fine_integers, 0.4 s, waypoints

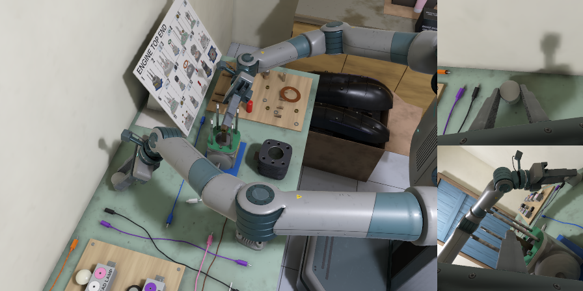R 657 9 970, -1 100 0, 39 0 -92, 0. L 925 221 865, 59 15 -80, 25 -97 0, 45. Base. Camera 466 738 1924, 16 -55 -82, -96 -29 0
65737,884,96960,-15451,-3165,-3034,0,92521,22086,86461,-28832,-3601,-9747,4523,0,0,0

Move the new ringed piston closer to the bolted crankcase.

65799,-2914,96953,-15457,-3185,-3047,0,91129,21950,88532,-28828,-3589,-9657,3525,-43,34,3
